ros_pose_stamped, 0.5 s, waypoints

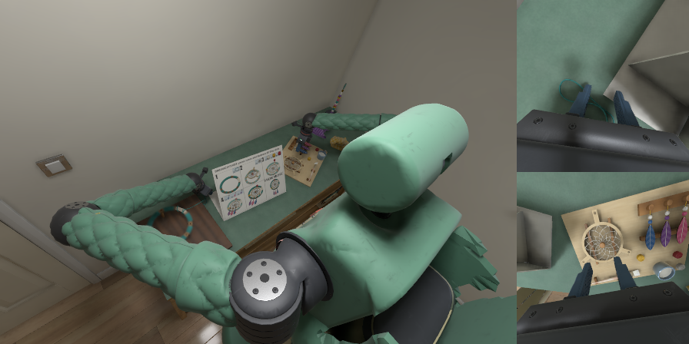R 621 -585 169, 0 0 -100, 40 -92 0, 40. L 712 1 38, 14 -46 -87, -96 -29 0, 42. Base. Camera 62 371 1130, 43 -49 -76, -61 -78 16
right_pose: {position: {x: 0.6210, y: -0.5852, z: 0.1692}, orientation: {x: -0.979, y: -0.205, z: 0.001, w: 0.001}}
right_gripper: {position: 0.0396}
left_pose: {position: {x: 0.7119, y: 0.0014, z: 0.0380}, orientation: {x: 0.779, y: -0.575, z: 0.201, w: 0.149}}
left_gripper: {position: 0.0416}
base: {forward: 0.0000, left: 0.0000, turn_left: 0.000}

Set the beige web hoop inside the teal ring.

right_pose: {position: {x: 0.6206, y: -0.5846, z: 0.0866}, orientation: {x: -0.979, y: -0.205, z: -0.001, w: 0.001}}
left_pose: {position: {x: 0.7006, y: 0.0900, z: 0.1450}, orientation: {x: 0.807, y: -0.555, z: 0.165, w: 0.116}}
